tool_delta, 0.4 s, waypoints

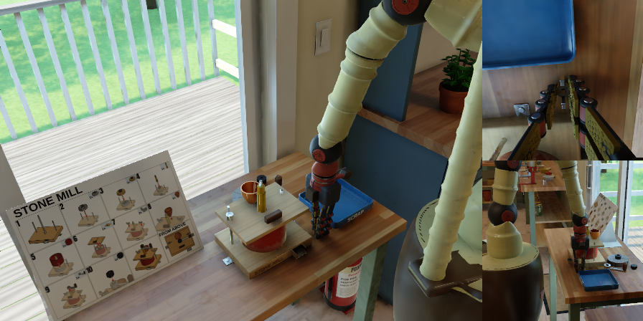R 183 869 907, -1 100 0, 53 1 -85, 18. Camera 892, -3 56 83, 100 5 0

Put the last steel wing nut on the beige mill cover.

R491489362500500476492
